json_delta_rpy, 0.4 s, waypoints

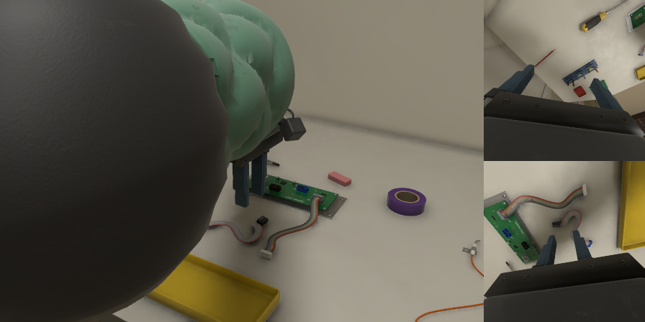R 765 228 64, 0 0 -100, -72 -70 0, 33. L 630 626 310, 0 0 -100, 0 -100 0, 110. Camera 646 -388 431, 15 88 -45, 98 -17 -1

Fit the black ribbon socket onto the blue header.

{"right": {"position": {"x": 9.0, "y": 4.4, "z": -4.7}, "rotation": {"roll": -19.8, "pitch": -14.2, "yaw": 3.3}}, "left": {"position": {"x": -0.1, "y": 0.2, "z": -0.1}, "rotation": {"roll": 0.1, "pitch": -0.1, "yaw": 0.0}}}
